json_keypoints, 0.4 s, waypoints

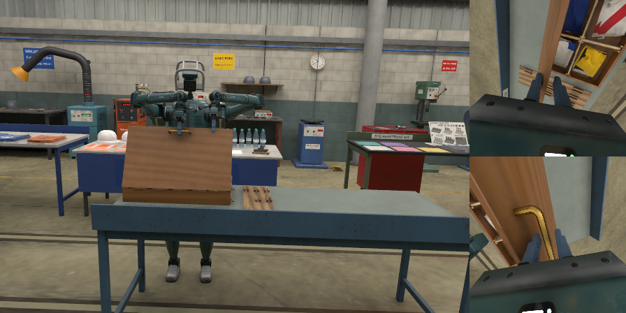R 501 -6 381, 25 -1 -97, 97 -3 25, 28. L 450 184 394, 36 -1 -93, -93 3 -36, 23. Base. Camera 2490 272 663, -98 2 -20, 1 100 3
{"right": {"points": [471.0, -4.8, 497.0, 477.1, -5.8, 374.7, 524.0, -7.2, 386.6]}, "left": {"points": [407.4, 186.1, 506.2, 429.9, 185.1, 386.4, 470.2, 183.8, 401.7]}, "base": [0.0, 0.0, 0.000]}

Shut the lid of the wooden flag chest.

{"right": {"points": [470.9, -4.8, 497.0, 480.2, -5.9, 375.5, 520.8, -7.1, 385.8]}, "left": {"points": [407.4, 186.1, 506.1, 429.9, 185.1, 386.3, 470.1, 183.8, 401.6]}}
